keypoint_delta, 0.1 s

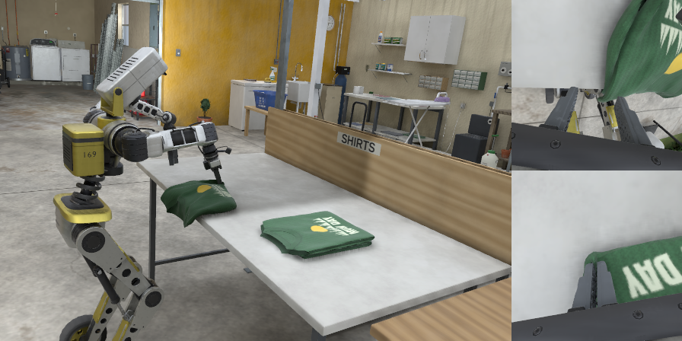R -125 626 2000, 32 94 11, 31 0 -95, 4. L -342 552 2011, 21 91 -36, 46 -41 -79, 50. Base. Camera 1465, 2 27 96, 100 -8 0

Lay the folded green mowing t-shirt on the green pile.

R504490503501500496499500504 L500500500 B500500500
